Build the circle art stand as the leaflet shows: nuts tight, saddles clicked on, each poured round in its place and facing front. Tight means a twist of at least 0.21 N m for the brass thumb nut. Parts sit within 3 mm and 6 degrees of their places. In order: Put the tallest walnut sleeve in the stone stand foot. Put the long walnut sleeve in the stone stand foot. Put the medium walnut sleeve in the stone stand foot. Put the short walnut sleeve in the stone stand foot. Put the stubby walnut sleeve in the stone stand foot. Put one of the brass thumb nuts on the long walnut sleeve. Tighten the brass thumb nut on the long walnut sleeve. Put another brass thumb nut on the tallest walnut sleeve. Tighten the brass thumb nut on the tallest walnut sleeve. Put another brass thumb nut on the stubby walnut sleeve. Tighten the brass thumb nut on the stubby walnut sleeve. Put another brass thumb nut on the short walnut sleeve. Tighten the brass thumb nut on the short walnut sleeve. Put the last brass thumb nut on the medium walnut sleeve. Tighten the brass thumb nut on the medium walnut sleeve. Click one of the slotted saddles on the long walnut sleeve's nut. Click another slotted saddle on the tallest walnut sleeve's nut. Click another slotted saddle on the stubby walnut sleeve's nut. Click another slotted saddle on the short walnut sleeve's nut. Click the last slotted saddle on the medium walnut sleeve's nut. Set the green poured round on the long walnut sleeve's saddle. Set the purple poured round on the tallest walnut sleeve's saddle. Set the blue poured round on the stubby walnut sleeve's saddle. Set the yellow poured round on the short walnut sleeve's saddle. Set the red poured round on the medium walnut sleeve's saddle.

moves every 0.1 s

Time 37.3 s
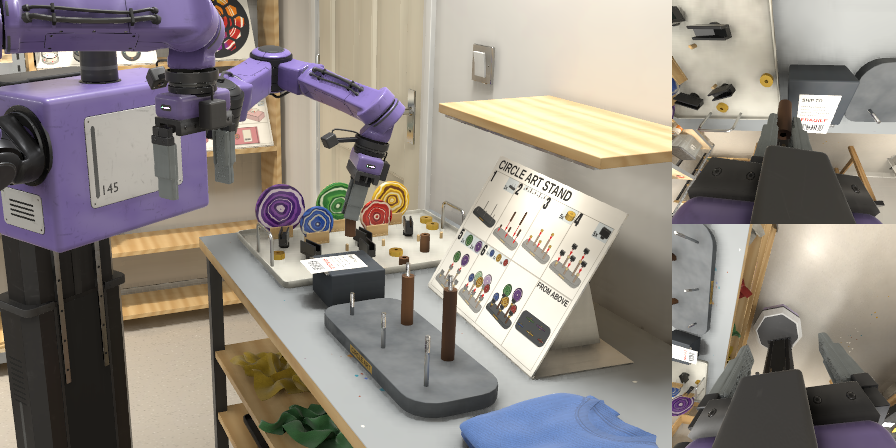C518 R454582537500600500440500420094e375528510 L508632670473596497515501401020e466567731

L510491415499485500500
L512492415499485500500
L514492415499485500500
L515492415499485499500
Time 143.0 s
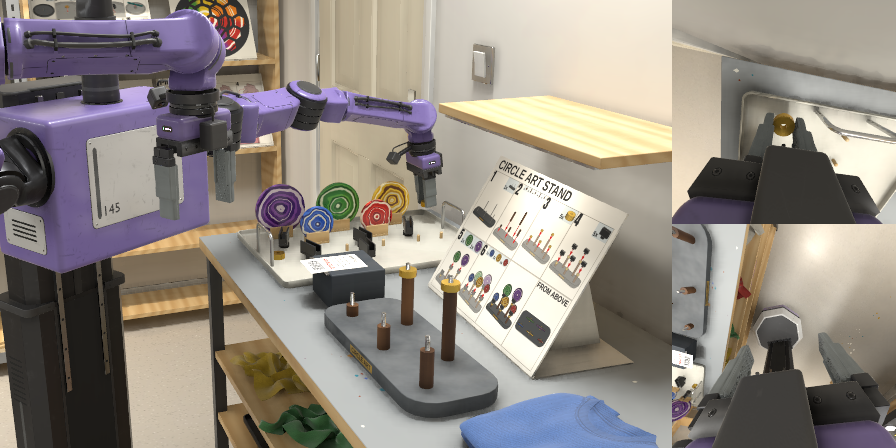C518 R454588537500600500440500420094e374536510 L558655773513599505538500407029e483585724

R500473500e500473500 L499472500e499473500
R500474500e500473500 L500473500e500474500
R500474500e500474500 L500474500e500474500
R499474500e500474500 L500474500e500474500
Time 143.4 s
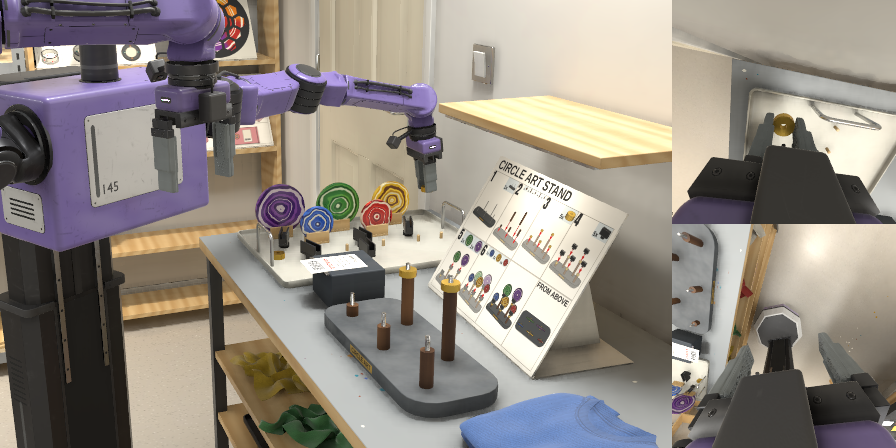C518 R454579537500600500440500420094e374526510 L558646773513599505538500407029e483576724

R499474500e500474500 L500474500e500474500
R500475499e500474499 L500474500e500474500
R500474499e500473500 L500473500e500473500
R500476499e500474499 L500475500e500473500
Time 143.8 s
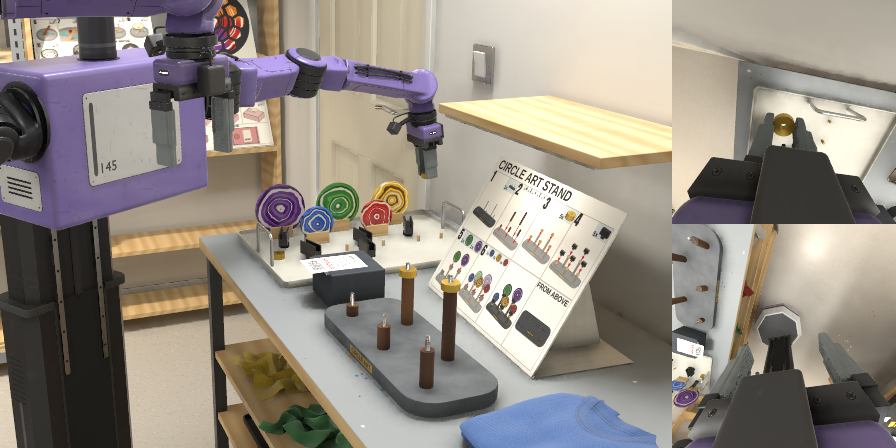C518 R454570537500600500440500420094e375518510 L558637773513599505538500407029e483567724

R500480500e500475498 L500479500e502474499
R499487500 L500487500e502482498
hold
hold
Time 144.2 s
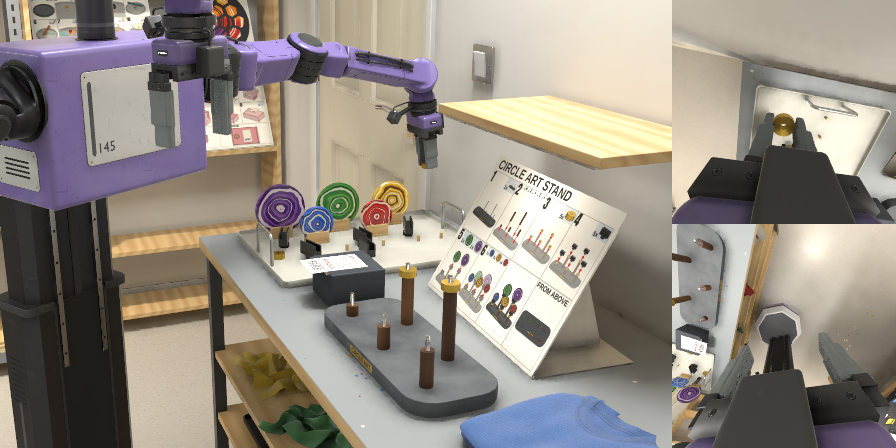C518 R454565537500600500440500420094e375511510 L558632773513599505538500407029e483560724

hold
hold
hold
R500500500 L495500487
L490501471
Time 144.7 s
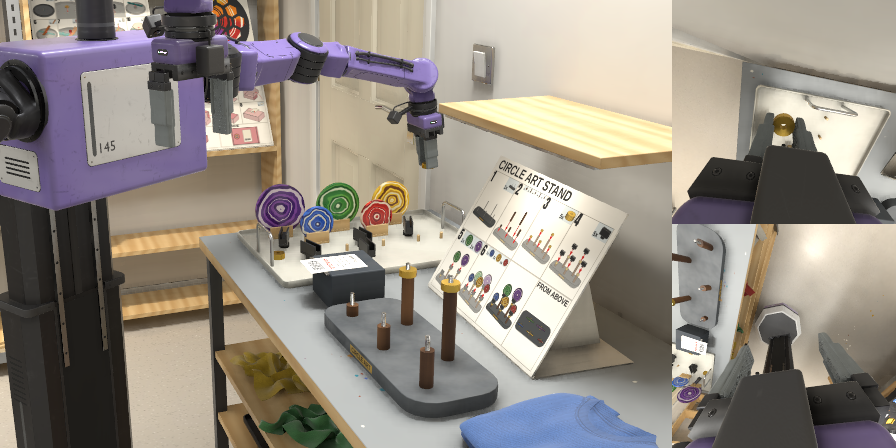C518 R454565537500600500440500420094e374511510 L558632773512599505538500407029e483560724

L484502450
L479501435500500500500
L476501424
L475502420
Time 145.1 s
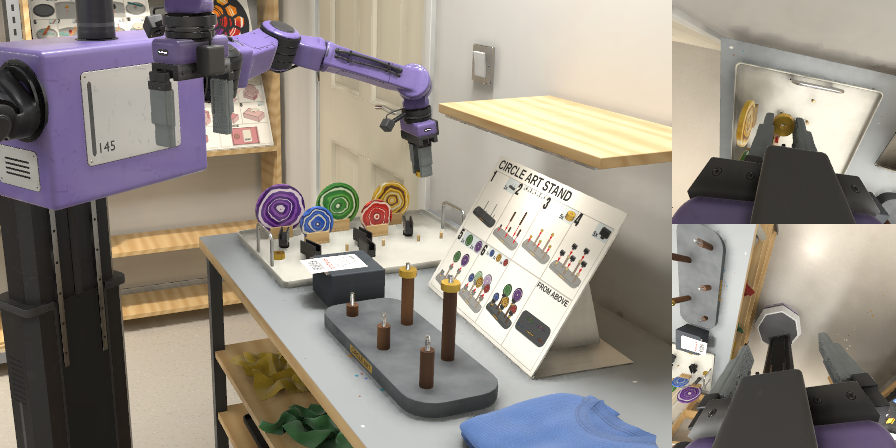C518 R454565538500600500440500420094e375511510 L553633758513599506538501407029e467553731

L475503418
L475504419e482487503
L475504419e486491502
L475504419e494492500
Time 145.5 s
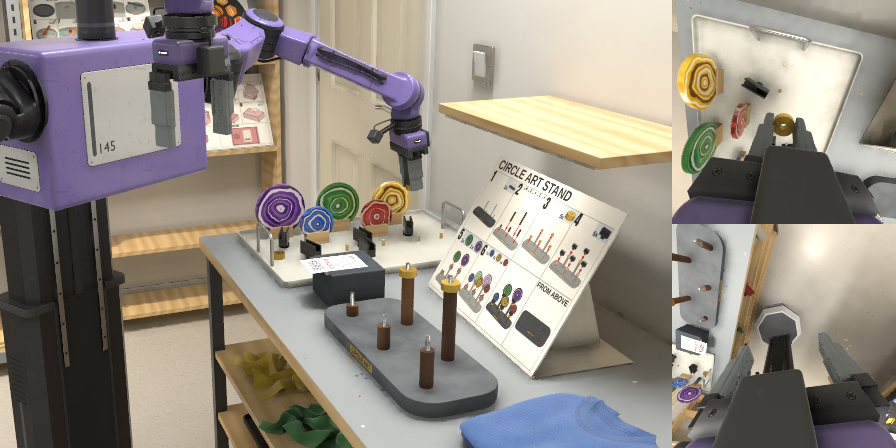C518 R454565537500600500440500420094e375511510 L544634728513599506538501407029e459548733

L474504419e500494499
L474505419e508495497
L475504419
L475505419
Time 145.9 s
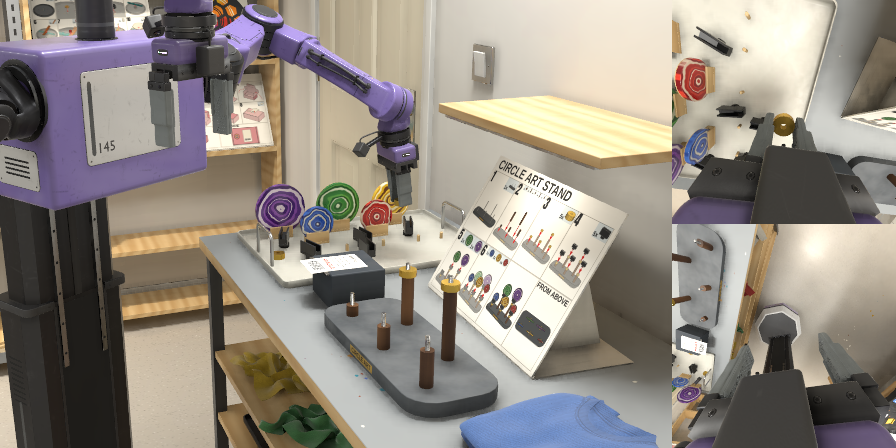C518 R454565537500600500440500420094e375511510 L535635701513599506538501407029e460546732

L475504419499501501500
L474504419
L475504420
L475504420
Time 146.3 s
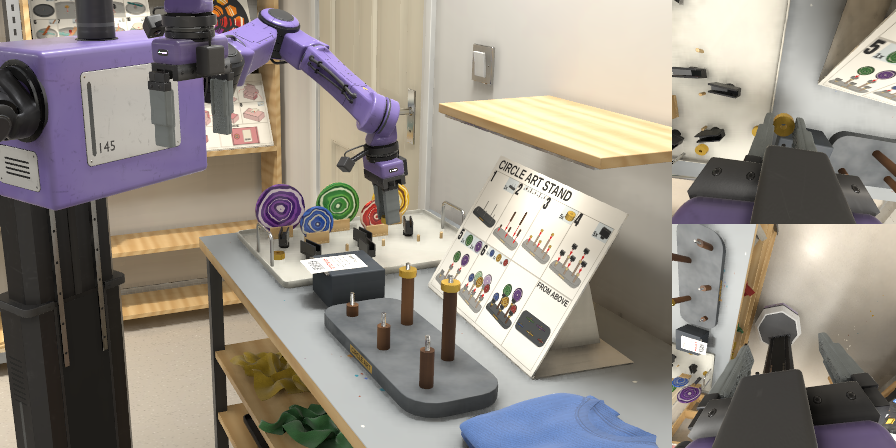C518 R454565537500600500440500420094e375511510 L528637678512599505537500407029e470549730

L475504420
L475503420
L475503420
L475503420
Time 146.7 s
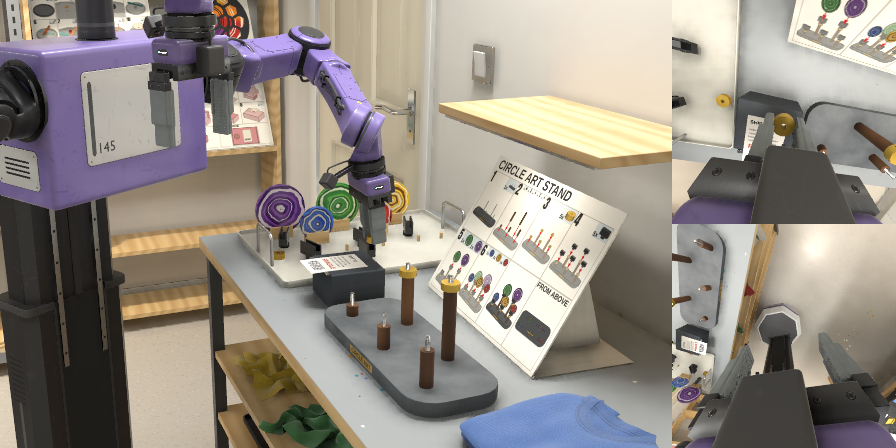C518 R454565537500600500440500420094e375511510 L520638651512599505537501407029e488558721

L476504421
L477504425e546536442
L480503437
L484502452
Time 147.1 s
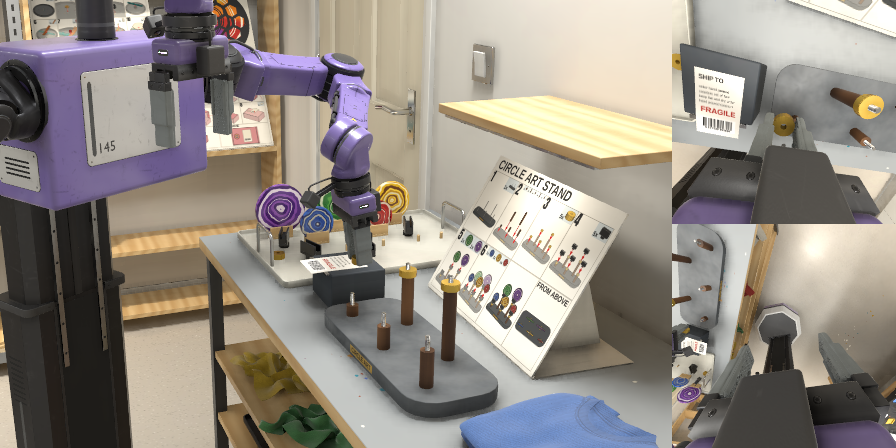C518 R454565537500600500440500420094e375511510 L512640625512599505537501407029e504570702

L490500471
hold
hold
hold
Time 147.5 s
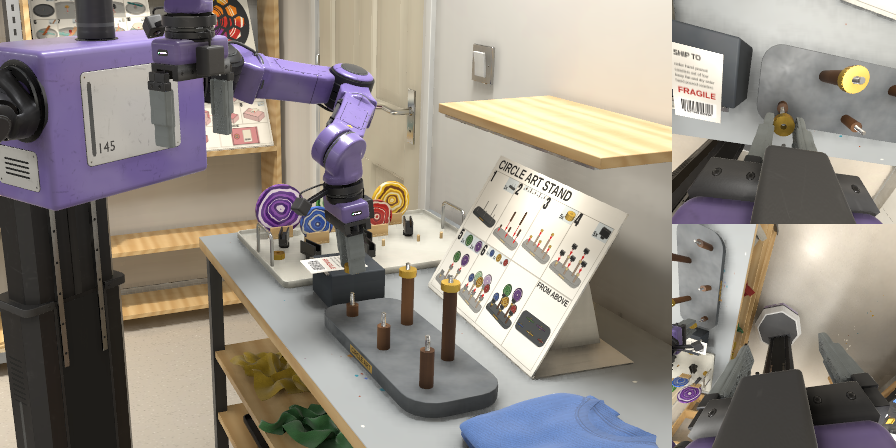C518 R454565537500600500440500420094e375511510 L509640615512599505537500407029e507573695

hold
L500500500
L500507500
L499519501
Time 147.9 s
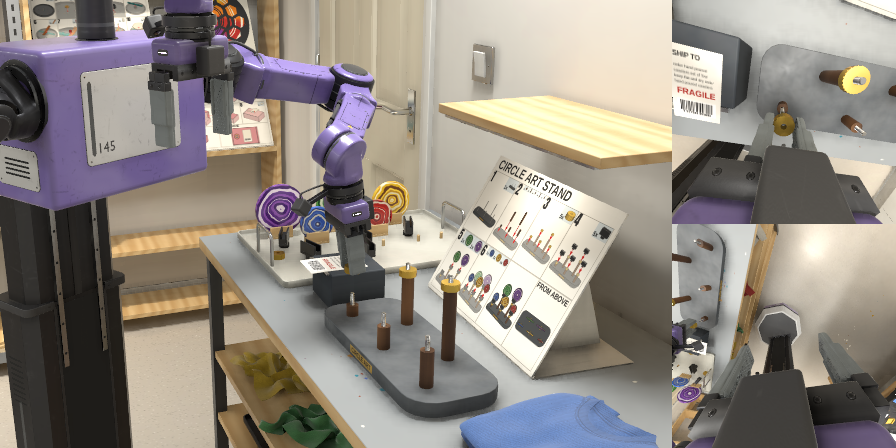C518 R454565537500600500440500420094e375511510 L509640615512599505537500407029e507573696

L499527502
L499528501
L500523501
L500517500
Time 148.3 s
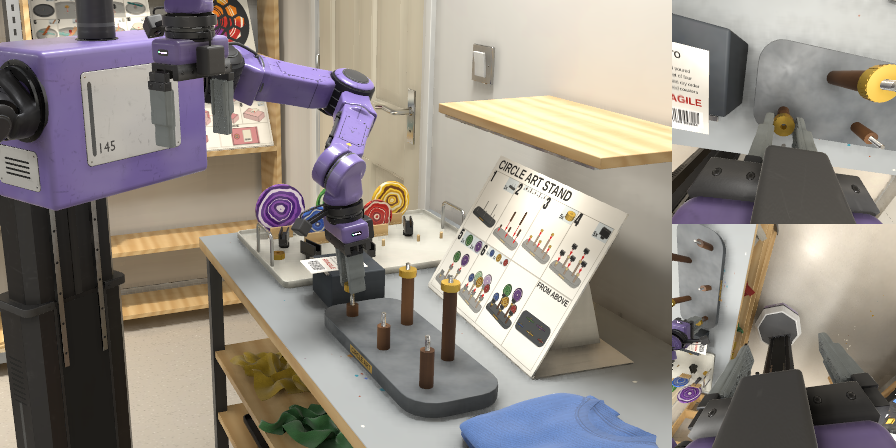C518 R454565537500600500440500420094e375511510 L509650616512599505537500407029e507575695

L499511500
L499506500
hold
hold
hold
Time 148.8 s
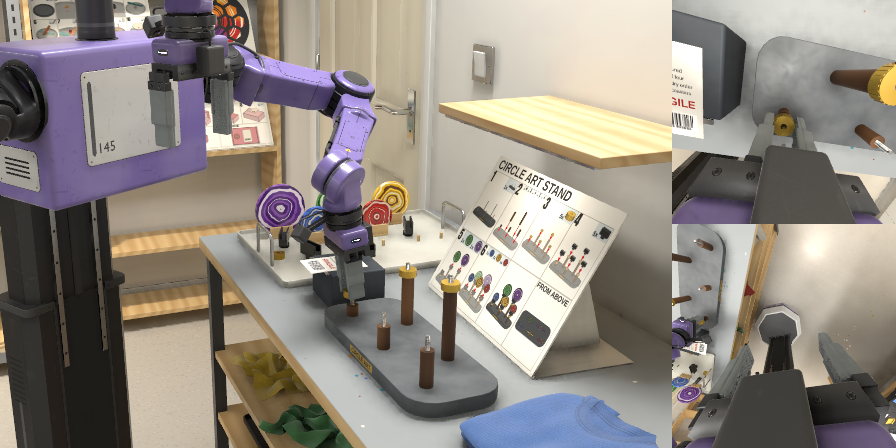C518 R454565537500600500440500420094e375511510 L509652616512599505537500407029e507576694

L500503500
L500507500e499505498
L500510500e498508499
L500510500
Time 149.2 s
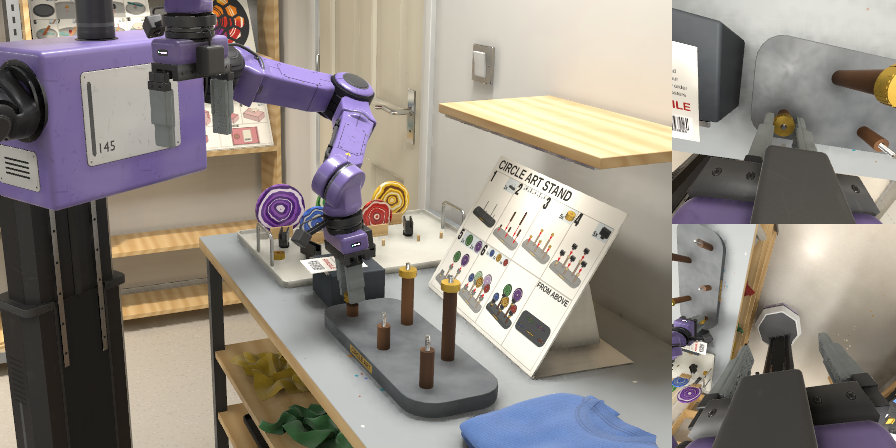C518 R454565537500600500440500420094e375511510 L509654616512599505537500407029e507578694

L500507500
hold
hold
hold
hold
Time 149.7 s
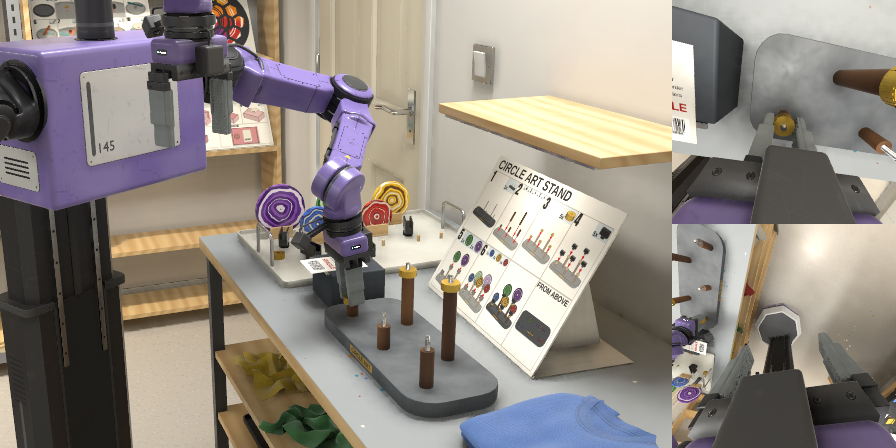C518 R454565537500600500440500420094e375511510 L509655616512599505537500407029e507579694

L500502501500500500511
hold
L501501500
hold
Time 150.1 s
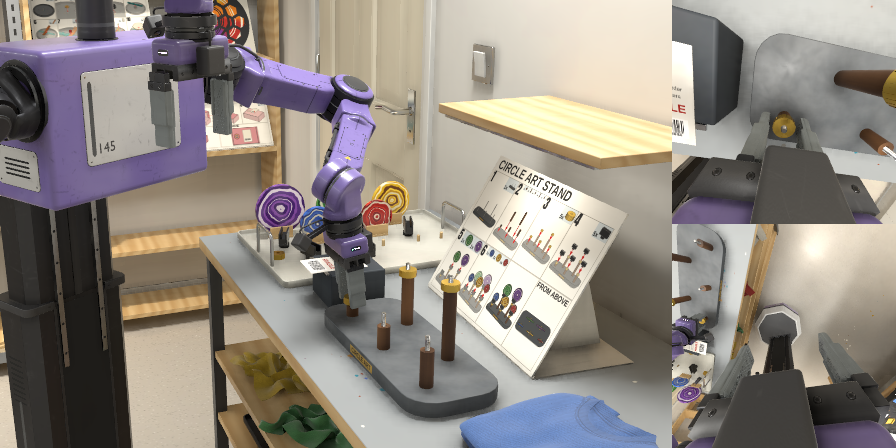C518 R454565537500600500440500420094e375511510 L509656616512599505537500407040e506579694

L500500500500500502500
L499500500498500505500
L499500500497500508500
L500500499496500510500
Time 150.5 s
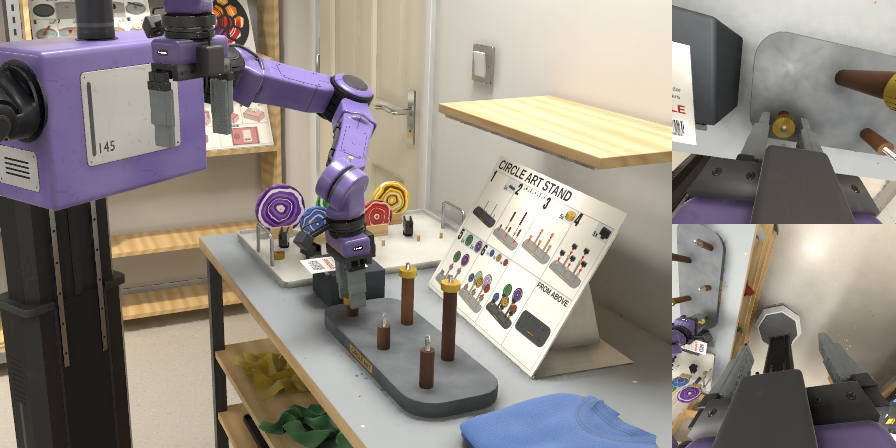C518 R454565537500600500440500420094e375511510 L509656616508600503537500407040e506578695

L500500500496492509500
L500499500497479505500
L499499500499473502500
L499500500500480500500
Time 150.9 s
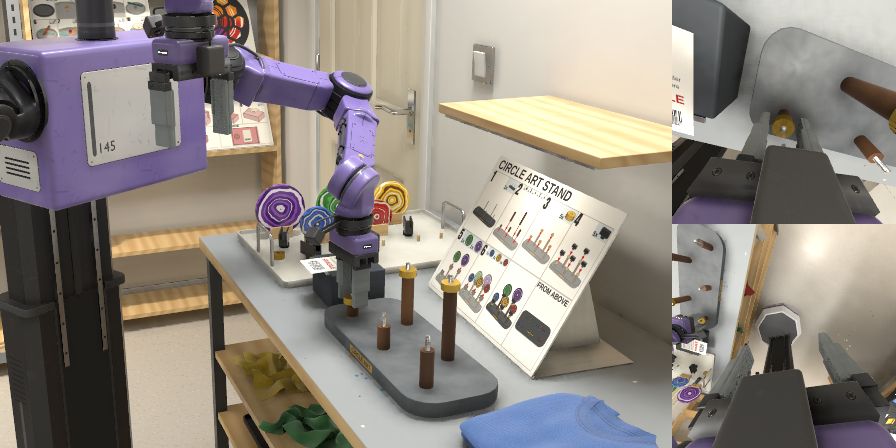C518 R454565537500600500440500420094e375511510 L509655616500600500552500415040e506577696

L499500500500490500500
hold
L500500500500499500492
hold
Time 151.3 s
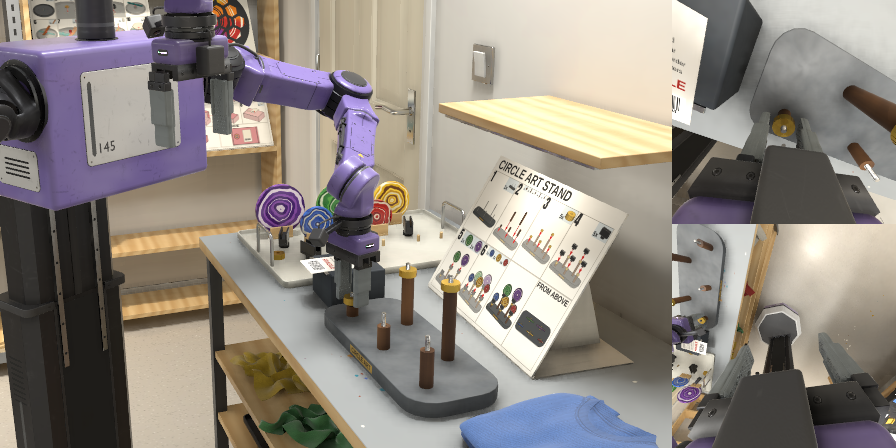C518 R454565537500600500440500420094e375511510 L508656616500600500560500420033e506577696

L500500500500500500492
hold
L500500500500500500492
hold
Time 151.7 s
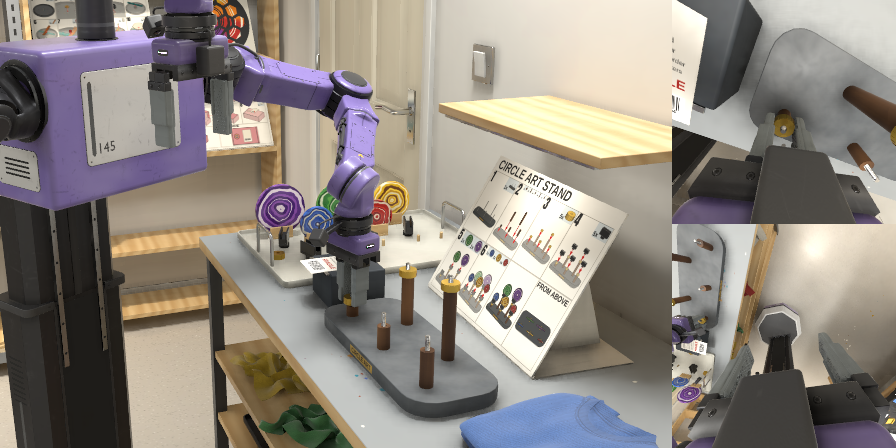C518 R454565537500600500440500420094e375511510 L508656616500600500560500420027e506577696

hold
L500501500
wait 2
L500501500500524500500
L500501500500547500500e499502501
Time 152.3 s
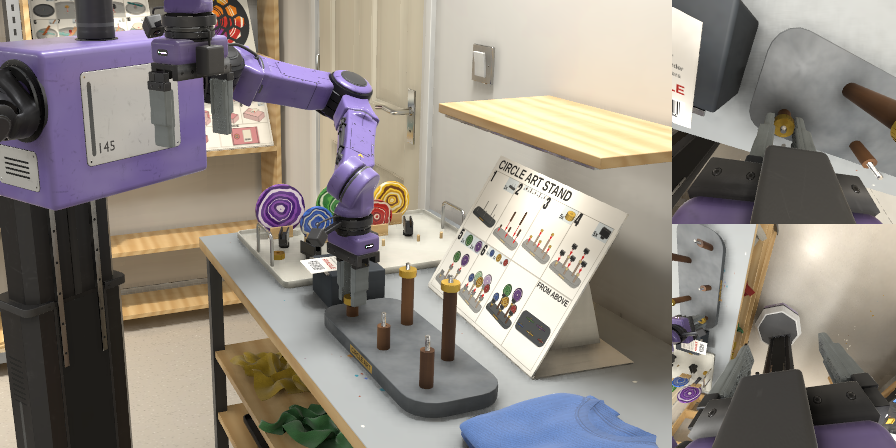C518 R454565537500600500440500420094e375511510 L508656616500600500550500414027e506577696

L500501500500566500500
L500501500500571500500
L500501500500573500500e499503500
L500501500500573501500
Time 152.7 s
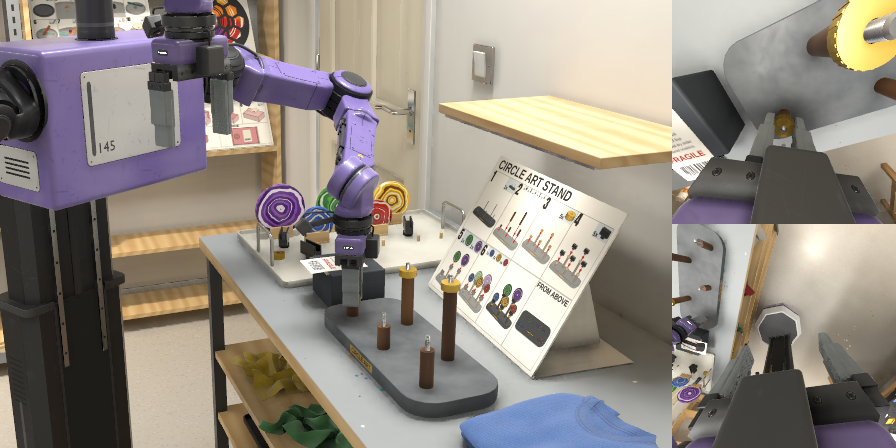C518 R454565537500600500440500420094e375511510 L509656615500600500472500404027e506577696

L500501500500573501500
L500501500500573500500e499502501
L500501501500573500500
L500501501500573500500
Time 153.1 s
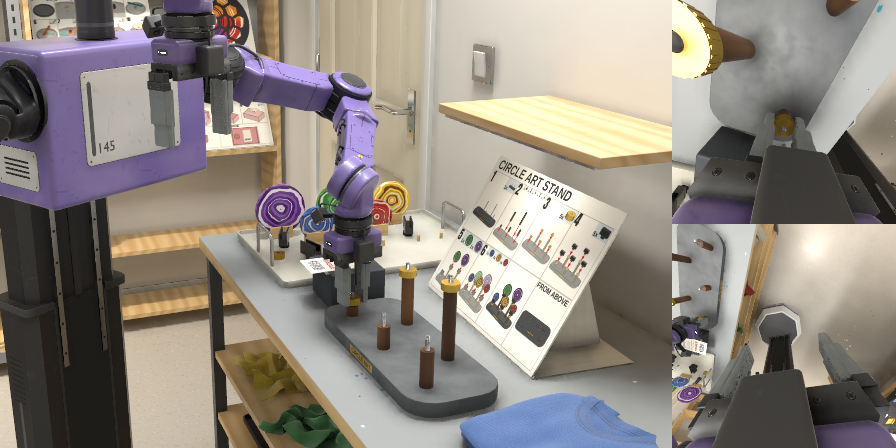C518 R454565537500600500440500420094e375511510 L508656615500600500415500447027e506578696

L500501501500572500500e499502500
L500501501500572500500
L500501501500572500500
L501501501500573500500e500500500
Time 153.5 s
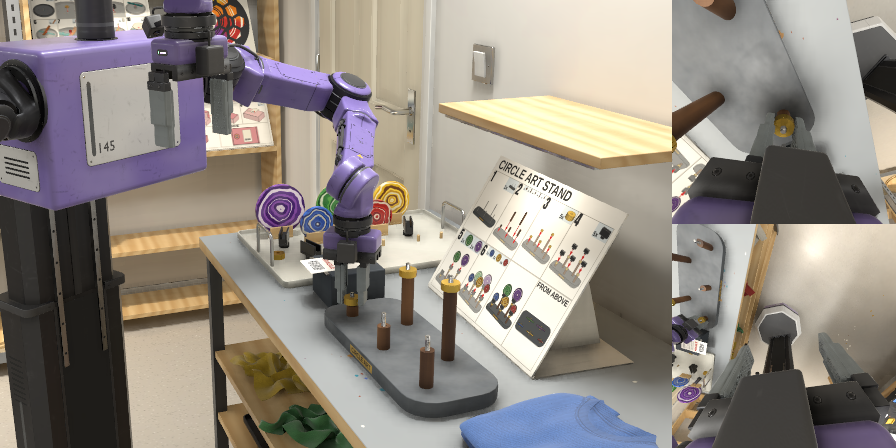C518 R454565537500600500440500420094e375511510 L508656615500600500407500537027e506578696

L501501501500573500500
L501501501500573500500e499502500
L501501501500573500500
L501501501500573500500
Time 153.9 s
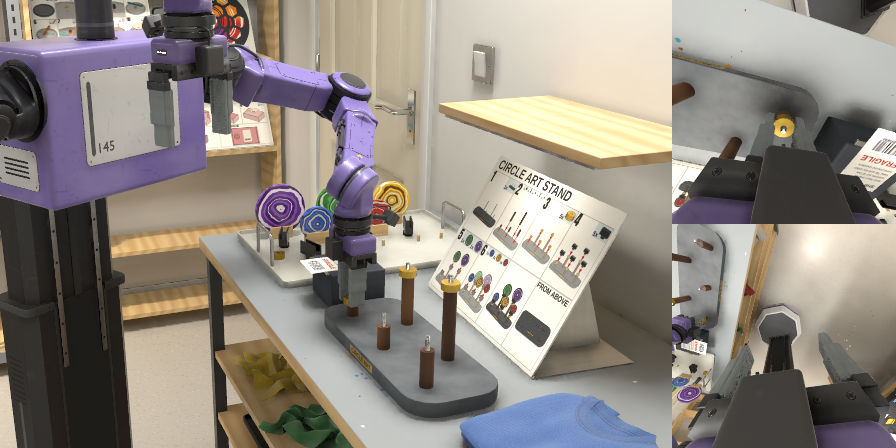C518 R454565537500600500440500420094e375511510 L508656615500600500466500594027e506578696

L501501501500573500500e499502500
L501501500500572500500
L501501500500572500500
L501501500500572500500e500502499
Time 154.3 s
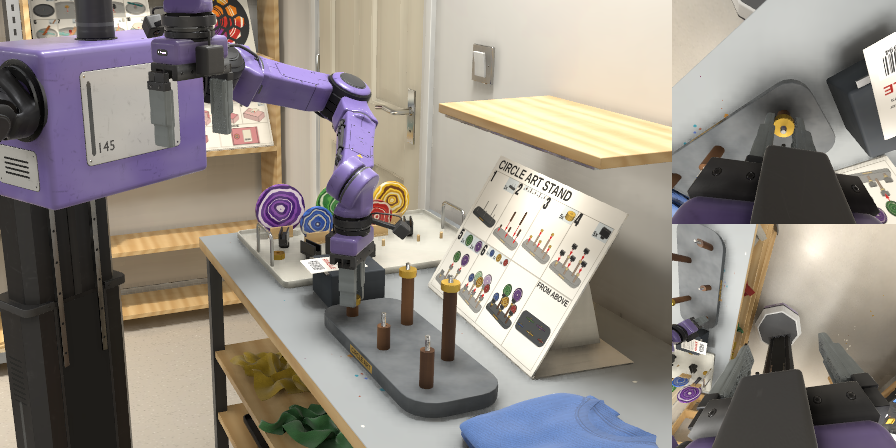C518 R454565537500600500440500420094e375511510 L508656616500600500537500593027e505578696

L501501500500573500500
L501501500500573500500
L501501500500573500500e499502500
L501501500500569500500
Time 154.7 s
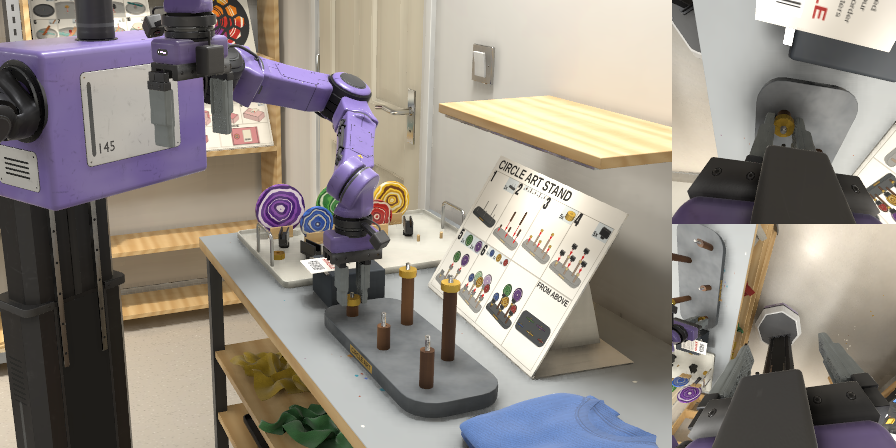C518 R454565537500600500440500420094e375511510 L508656616500600500594500534027e506578696

L501501500500549500500
L501501500500527500500
hold
hold
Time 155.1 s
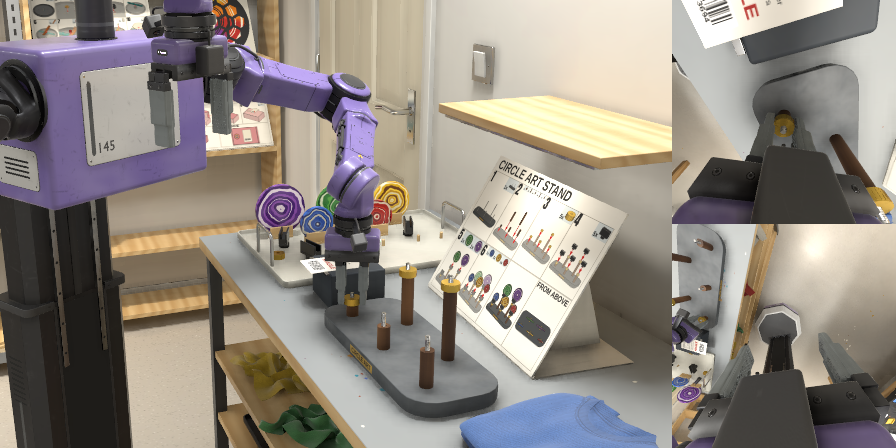C518 R454565537500600500440500420094e375511510 L508656616500600500600500491027e505578696

hold
hold
L500501500500500500511
hold
hold
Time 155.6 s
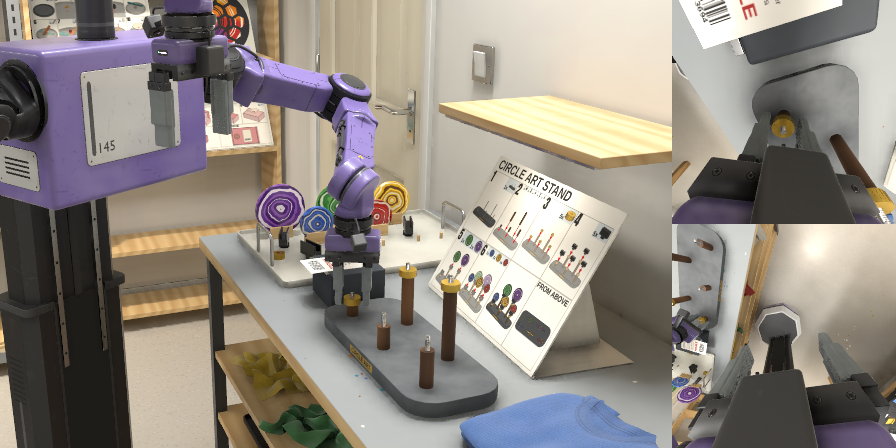C518 R454565537500600500440500420094e375511510 L509656616500600500600500490038e505578696

hold
L500500500500487500500
L500500500500465500500
L500500500500444500500e500500500
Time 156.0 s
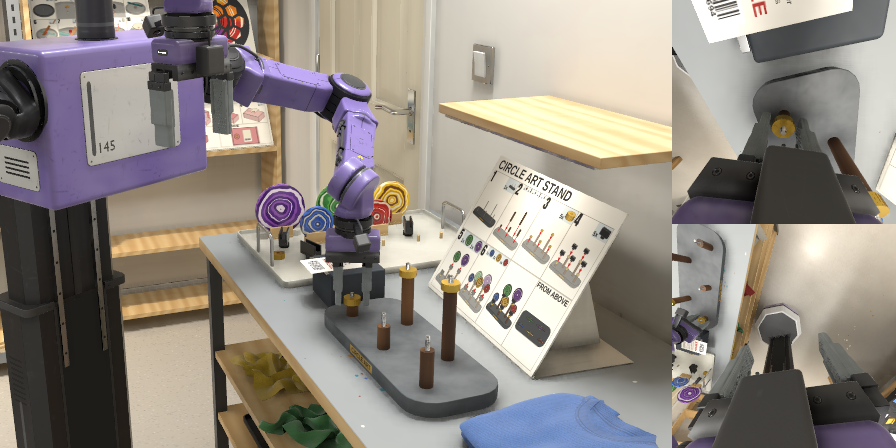C518 R454565537500600500440500420094e375511510 L508656616500600500600500503038e505578696

L500499499500432500500
L500500500500428500500e499502500
L500499500500427500500
L500500500501427500500
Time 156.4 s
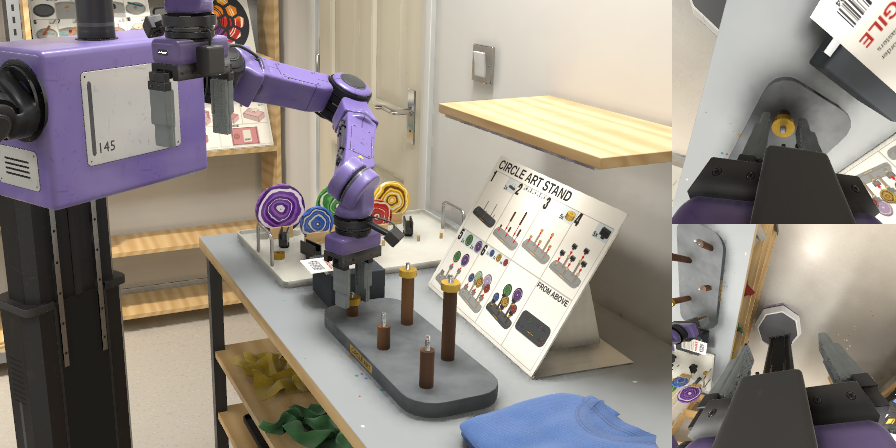C518 R454565537500600500440500420094e375511510 L508656616500600500567500574038e505578696

L500500500501427500500e500502499
L500500500501428500500
L500500500500428500500
L500499500500428499500
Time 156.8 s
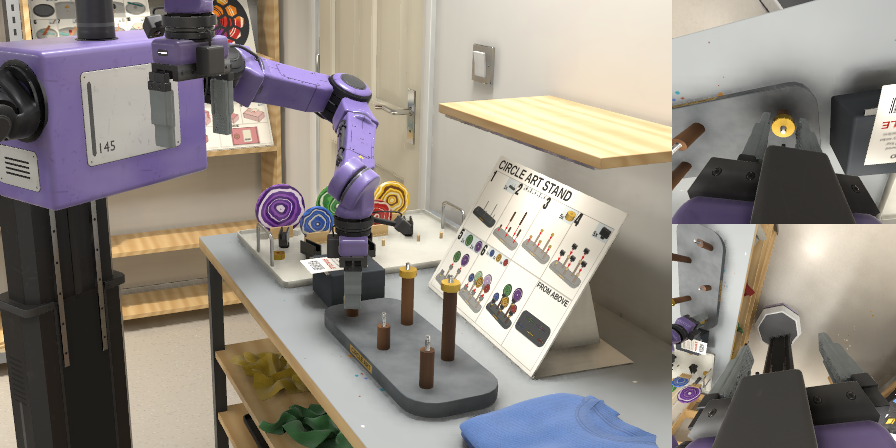C518 R454565537500600500440500420094e375511510 L508656616499600500501500600038e505578696

L500499500500427499500e500500500
L500500500500427500500
L500500500500427500500
L500500500500427500500e500500500
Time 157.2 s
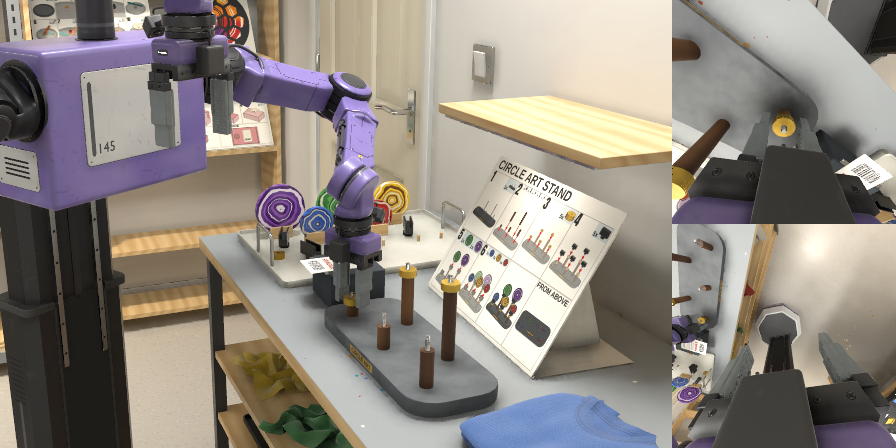C518 R454565537500600500440500420094e375511510 L509656616500600500419500559038e506578696

L500500500500427500500
L500500500500428500500
L499500500500428501500e500500500
L500500500500428500500
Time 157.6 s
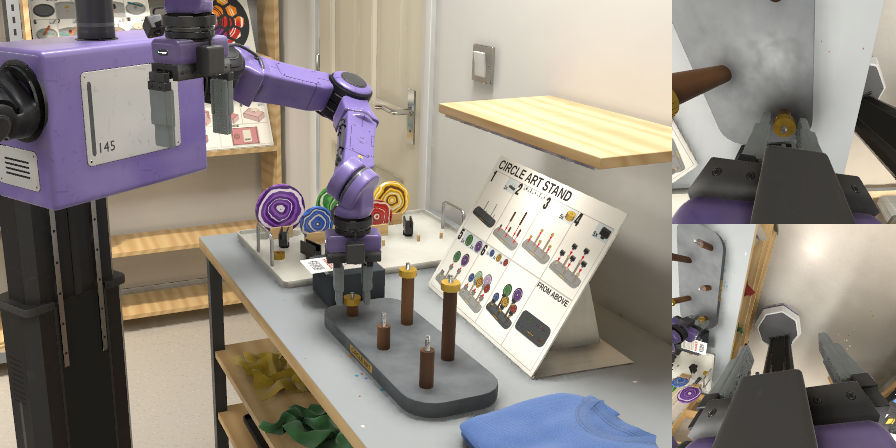C518 R454565537500600500440500420094e375511510 L509656616500600500402500480038e506577696

L500500500500427500500
L500499500500427500500e499502500
L500499500500427500500
L499500500500428500500
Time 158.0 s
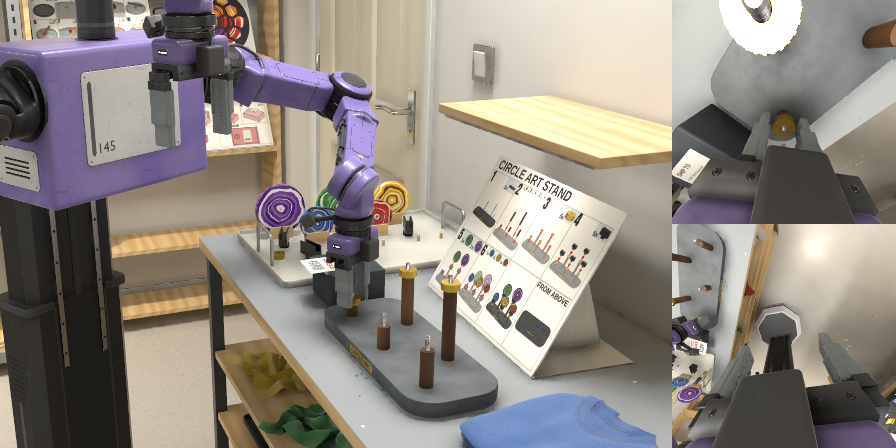C518 R454565537500600500440500420094e375511510 L509656616500600500441500419038e506578696

L500500500500428500500
L500500500500428500500e500500500
L500499500500427500500
L500500500500440500500
